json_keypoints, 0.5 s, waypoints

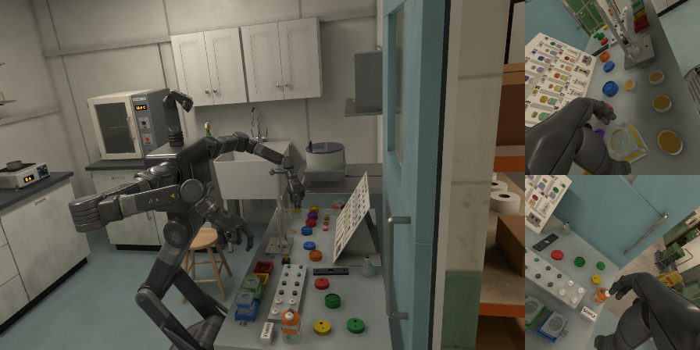R 349 -420 303, 0 1 -100, 100 2 0, 68, tips 15 5 124, 24 88 125, 6 88 125, -10 40 66, -22 39 59. L 399 402 81, 0 0 -100, -46 89 0, 69, tips 15 -4 125, 24 -88 126, 6 -88 126, -10 -40 66, -21 -39 60. Base. Camera 720 -1376 867, -25 92 -32, 97 23 -10
{"right": {"points": [349.3, -420.5, 422.7, 305.1, -420.7, 302.8, 393.2, -419.0, 302.7], "thumb": [15.3, 5.0, 124.4], "index": [24.1, 88.3, 125.3], "middle": [6.1, 88.0, 125.5], "ring": [-10.1, 40.4, 65.7], "little": [-21.7, 38.7, 59.1]}, "left": {"points": [398.9, 401.9, 200.6, 378.3, 441.8, 80.7, 419.5, 362.7, 80.5], "thumb": [15.0, -4.0, 124.6], "index": [23.7, -88.2, 125.5], "middle": [6.5, -88.0, 125.9], "ring": [-9.7, -40.0, 66.3], "little": [-21.1, -38.7, 59.8]}, "base": [0.0, 0.0, 0.000]}

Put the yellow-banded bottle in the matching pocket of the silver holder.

{"right": {"points": [349.2, -420.6, 422.8, 304.9, -420.8, 302.9, 393.2, -419.0, 302.8], "thumb": [15.4, 4.7, 124.3], "index": [24.1, 88.5, 125.3], "middle": [6.1, 87.6, 125.5], "ring": [-10.2, 40.3, 65.2], "little": [-21.4, 38.8, 59.2]}, "left": {"points": [398.0, 402.1, 180.2, 381.1, 434.6, 60.2, 414.6, 369.8, 60.1], "thumb": [15.0, -10.6, 124.6], "index": [23.7, -79.4, 125.5], "middle": [6.4, -77.2, 125.9], "ring": [-9.8, -40.2, 65.6], "little": [-21.3, -39.1, 59.4]}, "base": [-0.1, -0.1, 0.000]}
